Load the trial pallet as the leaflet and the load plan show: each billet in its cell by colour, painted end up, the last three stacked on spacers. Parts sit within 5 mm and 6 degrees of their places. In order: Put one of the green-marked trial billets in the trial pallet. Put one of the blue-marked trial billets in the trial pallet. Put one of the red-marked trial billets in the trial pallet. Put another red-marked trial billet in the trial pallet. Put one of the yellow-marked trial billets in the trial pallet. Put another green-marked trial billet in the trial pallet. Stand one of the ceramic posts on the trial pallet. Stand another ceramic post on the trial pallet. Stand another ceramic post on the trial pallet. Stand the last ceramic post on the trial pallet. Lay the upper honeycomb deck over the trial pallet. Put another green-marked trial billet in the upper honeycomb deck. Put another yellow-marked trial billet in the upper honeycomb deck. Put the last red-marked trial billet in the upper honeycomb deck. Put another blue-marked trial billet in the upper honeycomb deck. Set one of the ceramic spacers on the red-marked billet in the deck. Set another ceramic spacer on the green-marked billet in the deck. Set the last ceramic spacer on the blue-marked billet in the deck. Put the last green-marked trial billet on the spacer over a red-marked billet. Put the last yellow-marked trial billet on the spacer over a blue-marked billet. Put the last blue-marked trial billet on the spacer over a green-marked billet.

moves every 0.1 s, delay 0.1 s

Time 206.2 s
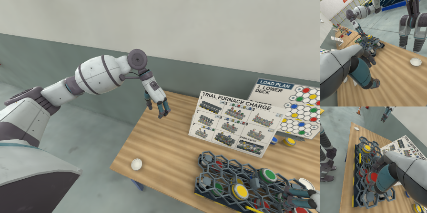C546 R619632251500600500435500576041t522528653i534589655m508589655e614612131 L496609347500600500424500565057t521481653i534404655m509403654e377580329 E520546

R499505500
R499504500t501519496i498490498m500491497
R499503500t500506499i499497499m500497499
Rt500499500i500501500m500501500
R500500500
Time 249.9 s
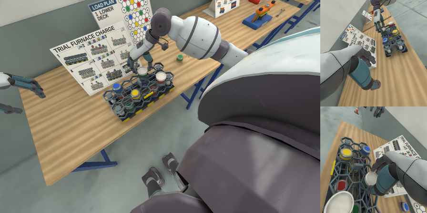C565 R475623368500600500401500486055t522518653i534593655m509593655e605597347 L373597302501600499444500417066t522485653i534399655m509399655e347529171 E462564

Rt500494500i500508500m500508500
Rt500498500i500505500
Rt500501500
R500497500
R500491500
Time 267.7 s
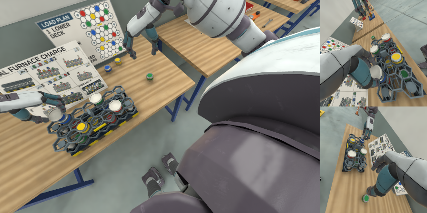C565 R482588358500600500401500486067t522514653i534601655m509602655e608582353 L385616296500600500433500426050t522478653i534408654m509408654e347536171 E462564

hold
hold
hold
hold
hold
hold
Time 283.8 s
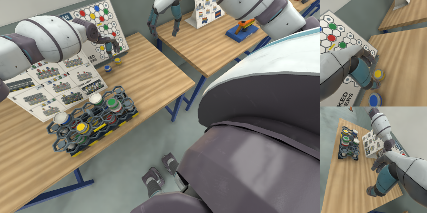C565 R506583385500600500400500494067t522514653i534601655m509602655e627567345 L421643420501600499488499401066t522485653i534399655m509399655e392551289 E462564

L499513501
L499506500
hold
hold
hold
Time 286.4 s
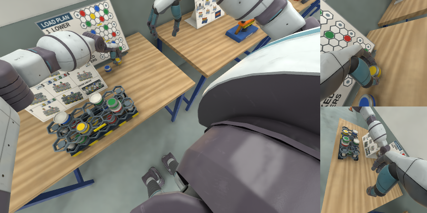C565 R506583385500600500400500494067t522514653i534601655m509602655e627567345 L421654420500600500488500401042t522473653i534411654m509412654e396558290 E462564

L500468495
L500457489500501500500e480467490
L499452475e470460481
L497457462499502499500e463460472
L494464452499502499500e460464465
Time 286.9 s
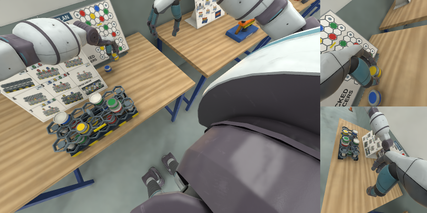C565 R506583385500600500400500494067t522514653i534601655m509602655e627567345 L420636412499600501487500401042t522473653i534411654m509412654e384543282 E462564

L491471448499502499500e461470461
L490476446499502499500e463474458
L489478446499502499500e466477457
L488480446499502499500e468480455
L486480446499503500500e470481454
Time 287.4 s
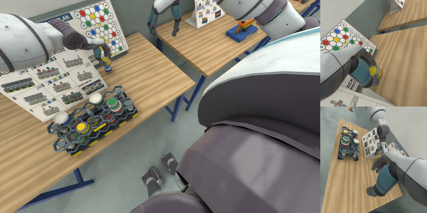C565 R506583385500600500400500494067t522514653i534601655m509602655e627567345 L416624386500600501484501401042t522473653i534411654m509412654e366530262 E462564

L485482445e473483452
L485483445499502499500e475485450
L484482445499502499500e477485448
L483484445499503499500e480487448
L483484445499503499500e482489446
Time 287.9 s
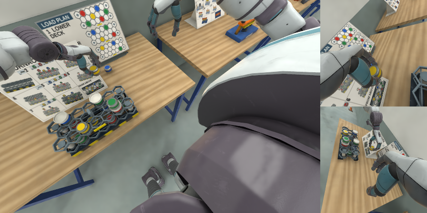C565 R506583385500600500400500494067t522514653i534601655m509602655e627567345 L408617358500600501480501402042t522473653i534411654m509412654e353523236 E462564

L482483446499503500500e485489444
L482485445499503500500e487492444
L481486446499504500500e489493442
L480486446499504499500e492495440
L480485446499504499500e496497440
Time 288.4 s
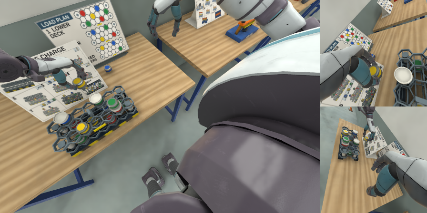C565 R506583385500600500400500494067t522514653i534601655m509602655e627567345 L398609329500600501473501404042t522473653i534411654m509412654e347519207 E462564

L480487446499504499500e498500438
L479490446499505500500e501505439
L478493446498505500500e503509438
L478496448499505500500e506511439
L481507455499505499500e507514452
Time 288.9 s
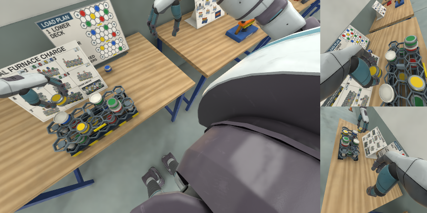C565 R506583385500600500400500494067t522514653i534601655m509602655e627567345 L387606302500600501466501406042t522473653i534411654m509412654e348522175 E462564

L485514466499504499500
L491515482
L496514492499501500500
L499507499
hold
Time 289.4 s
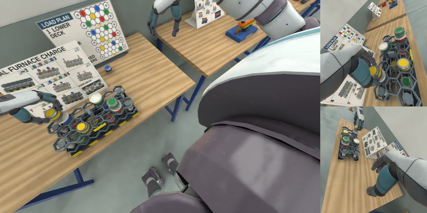C565 R506583385500600500400500494067t522514653i534601655m509602655e627567345 L384613295500600500463500407042t522474653i534412654m509412654e349527165 E462564

hold
Lt501475494i499512498m499513496
hold
L501500500
L501502500
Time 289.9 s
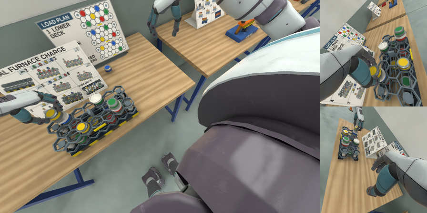C565 R506583385500600500400500494067t522514653i534601655m509602655e627567345 L384613296500600500463500407041t522473653i534412655m509412655e349527166 E462564

L501504500
L501504500
L501504500
L500502499
L500503499t500487498i499506499m500507499
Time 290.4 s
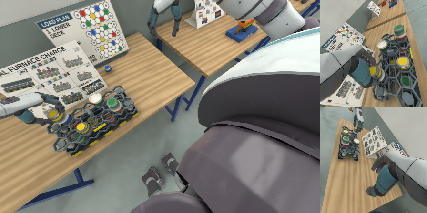C565 R506583385500600500400500494067t522514653i534601655m509602655e627567345 L384616295500600500463500407041t522473653i534412655m509412655e349528166 E462564

L501502500t499500500i500501500m500501500
L501501500t500501500i500499500m500499500
hold
Lt501500500i500499500m500499500
Li500499500m500499500
Lt500504500i500495500m500495500
Lt500506500i500494500m500492499
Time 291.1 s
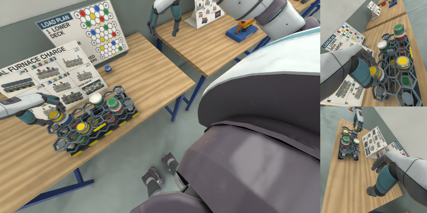C565 R506583385500600500400500494067t522514653i534601655m509602655e627567345 L384617296500600500463500407047t522476653i534409655m509409655e348528166 E462564

Lm500495500
Lt500502500m500498500
L500499500t500499500i499499500
L500493500
L500485501
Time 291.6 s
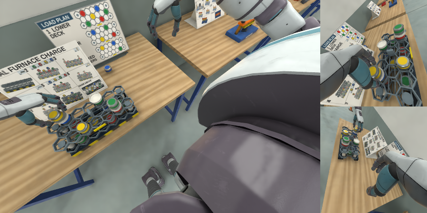C565 R506583385500600500400500494067t522514653i534601655m509602655e627567345 L384616295500600500463500407057t522481653i534404655m509403655e349528166 E462564

L501474503500499500500e501489498
L504468508500498500500t500501500i500499500m500499500
L511472521500495500500t500505500i500495500m500495500
L519482535499492500500
L524493547499489500500e493481555
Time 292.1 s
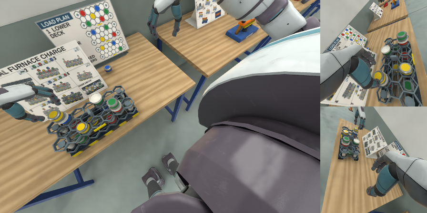C565 R506582385500600500400500494067t522514653i534601655m509602655e627567346 L387604301500600500467500405062t522483653i533401655m509400655e348522173 E462564

L525500553500487501500e495483563
L525504555501487501500e498488566
L525507554501488500500e500495566
L523509554501488500500e503500566
L522510555501488501500e506505566
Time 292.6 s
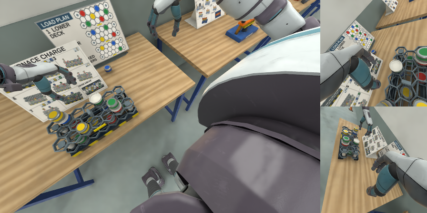C565 R506583385501600500400501494067t522514653i534601655m509602655e627567345 L399605326501600499488499401066t522485653i533399655m509398655e347517205 E462564

L520510556501488501500e510507564
L519512556501488501500e513510563
L517514556501487501500e515512561
L515514557502486501500e518514560
L512515557502485501500e521515558
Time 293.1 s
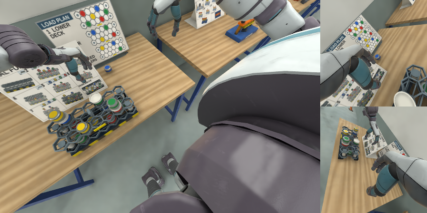C565 R506583385501600500400501494067t522514653i534601655m509602655e627567345 L409611357501600499512499401066t522485653i533399655m509398655e354521238 E462564

L509515557501485501500e524515556
L506519557501483500500e527518555
L502521557501482501500e529520553
L497524554501481501500e531522549
L492528550501480501500e532525545
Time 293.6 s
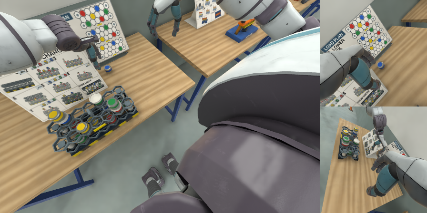C565 R506583385501600500400501494067t522514653i534601655m509602655e627567345 L412619383501600499537499407066t522485653i533399655m509398655e368530265 E462564

L487535543502481501500e530528538
L485542535501484502500e528533532
L486545524501489502500e522532523
L489540514501493501500e515527514
L493532506501496501500
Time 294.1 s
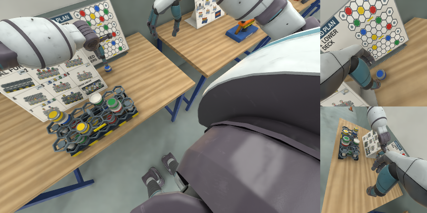C565 R506583385500600500400500494067t522514653i534601655m509602655e627567345 L407638401501600499560499420066t522485653i533399655m509398655e380544279 E462564

L497522501
L498511500
hold
hold
hold
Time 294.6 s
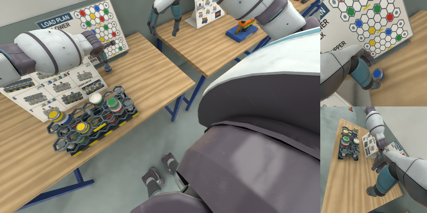C565 R506583385500600500400500494067t522514653i534601655m509602655e627567345 L406645402500600500562500421066t522485653i533399655m509398655e382548280 E462564

hold
hold
L499506499
L499513500t500497500i500502500m500502500
L500518500t500494500i500505500m500505500
L500518500m500505500e504509502
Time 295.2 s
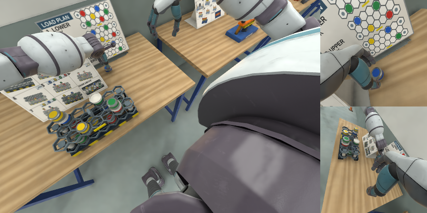C565 R506583385500600500400500494067t522514653i534601655m509602655e627567345 L406649402500600500562500421061t522482653i533401655m509400655e383551281 E462564

L500515500t500495500i500505500m500505500e503506502
L500510500t500496500i500505500m501505500e503505501
L501505500i500506500m501505500e501503500
Lt500497500i500506500m500506500
Lt499496500i500506500m500506500
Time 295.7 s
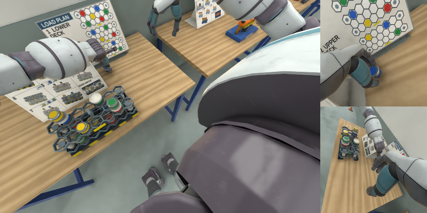C565 R506583385500600500400500494067t522514653i534601655m509602655e627567345 L406654402500600500562500421047t522477653i533409655m509409655e384553281 E462564

Li500501500m500506500
Lt499500500i500502500m500501500
Lt501490498i500506498m500504498
Lt502480496i499511498m499509497
Lt502474494i499514497m499513496
Li498514497
L500496500t502474494i498515497m500514496
L500489500
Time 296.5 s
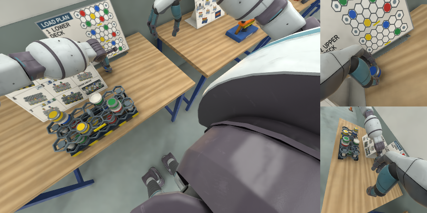C565 R506583385500600500400500494067t522514653i534601655m509602655e627567345 L406654402500600500562500421042t522474653i534412655m509412655e384553281 E462564

L502476499500501500500
L505460496501503500500e490474493
L512451487501507500500e484467487
L519454476500512500500e478467480
L523462465499517500500e474471474
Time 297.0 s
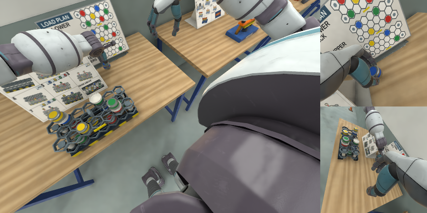C565 R506583385500600500400500494067t522514653i534601655m509602655e627567345 L408639399500600501557501418041t522474653i534412655m509412655e377542276 E462564

L522470457499519499500e472474468
L518472452499519499500e471475463
L516475448499519499500e472477461
L513478445499519499500e473479458
L510477445499518499500e475478456
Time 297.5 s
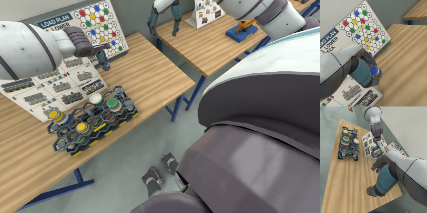C565 R506583385500600500400500494067t522514653i534601655m509602655e627567345 L419625376499600501528501404041t522474653i534412655m509412655e363530257 E462564

L506475445499517499500e477477453
L504477444499517499500e479478452
L501478443499518499500e481478449
L499479443498519499500e483478448
L497480445498520499500e486478447
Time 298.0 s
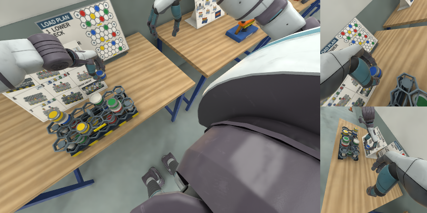C565 R506583385500600500400500494067t522514653i534601655m509602655e627567345 L421615349499600501498501400041t522474653i534412655m509412655e352520233 E462564

L496484447499520499500e490479449
L495489452499519499500
L495497458499516499500
L496505470499512499500
L497509483499507500500
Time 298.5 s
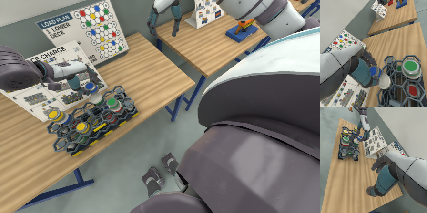C565 R506583385500600500400500494067t522514653i534601655m509602655e627567345 L419610325500600501467501406041t522474653i534412655m509413655e348514211 E462564

L498508494499503500500
L500504499
hold
L500498500499500500500
L500498499
